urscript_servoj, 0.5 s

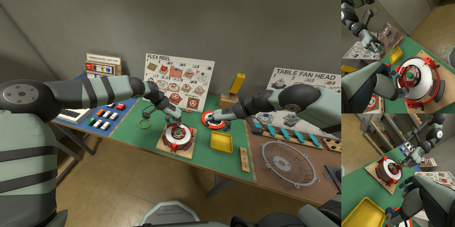R joints 145 66 52 120 51 -29 -89, 418 -219 119, 1 0 -100, 43 90 0, 38, tips 12 4 96, 12 74 96, 5 36 62, -9 33 55. L joints 125 15 56 89 20 -43 -90, 467 -40 95, 0 0 -100, 20 98 0, 14, tips 13 -21 104, 13 -58 105, 5 -37 56, -9 -34 51. Torso joints 639. Base. Camera 134 -6 521, 69 -4 -72, -6 -100 0
servoj([2.5366, 1.1560, 0.9067, 2.0970, 0.8974, -0.5094, -1.5546]) # right
rq_move(134) # right
set_thumb([0.012, 0.004, 0.096]) # right
set_index([0.012, 0.074, 0.096]) # right
set_middle([0.005, 0.036, 0.062]) # right
set_ring([-0.009, 0.033, 0.055]) # right
servoj([2.1738, 0.2560, 0.9759, 1.5586, 0.3427, -0.7581, -1.5692]) # left
rq_move(211) # left
set_thumb([0.013, -0.021, 0.104]) # left
set_index([0.013, -0.058, 0.105]) # left
set_middle([0.005, -0.037, 0.056]) # left
set_ring([-0.009, -0.034, 0.051]) # left
set_torso([0.639])
set_base([0.000, 0.000, 0.0000])

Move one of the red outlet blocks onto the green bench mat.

rq_move(135) # right
set_thumb([0.012, 0.004, 0.097]) # right
set_index([0.013, 0.074, 0.096]) # right
servoj([2.0648, 0.1735, 0.9127, 1.2004, 0.3711, -0.7282, -1.4120]) # left
rq_move(254) # left
set_thumb([0.014, -0.032, 0.102]) # left
set_index([0.015, -0.048, 0.103]) # left
set_middle([0.005, -0.038, 0.053]) # left
set_ring([-0.009, -0.034, 0.048]) # left
set_base([0.000, 0.000, 0.0002])
